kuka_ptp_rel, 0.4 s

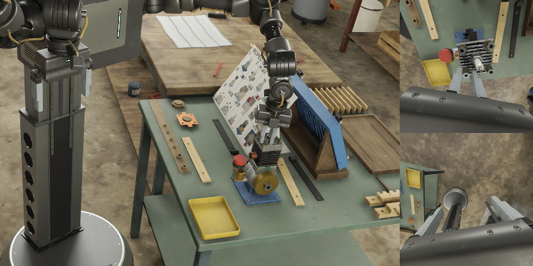R joints -29 146 45 97 -82 47 137, 477 -352 1391, 0 0 -100, 0 -100 0, 110. L joints 102 37 -124 82 -65 13 -93, 582 371 1047, 0 0 -100, 74 67 0, 21. Torso joints 888. Base. Camera 1392 -956 2086, -52 63 -57, 69 71 15

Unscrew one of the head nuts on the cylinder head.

R: PTP_REL {A1 -0.01, A2 -0.06, A3 -0.01, A4 0.03, A5 0.02, A6 -0.04, A7 0.00}
L: PTP_REL {A1 1.67, A2 -0.75, A3 -3.69, A4 0.84, A5 3.01, A6 1.37, A7 -47.40}
